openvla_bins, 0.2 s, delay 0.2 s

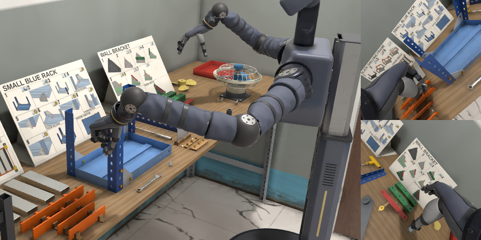R 54 -300 2180, -5 92 39, -97 -14 18, 96, tips 15 -12 123, 21 106 124, 4 106 125, -13 107 122, -28 104 102. L -218 89 1453, -13 92 36, 75 33 -58, 0, tips 15 -38 125, 16 -56 125, 6 -44 66, -10 -41 59, -22 -41 54. Base. Camera 1638, 5 -92 -39

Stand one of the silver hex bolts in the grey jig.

128 128 128 128 128 128 255 128 128 128 128 128 128 128 128 128 128 128 128 128 128 128 129 104 119 128 128 128 0 128 128 128 128 128 128 128 128 128 128 128 128 128 128 128 128 128 128
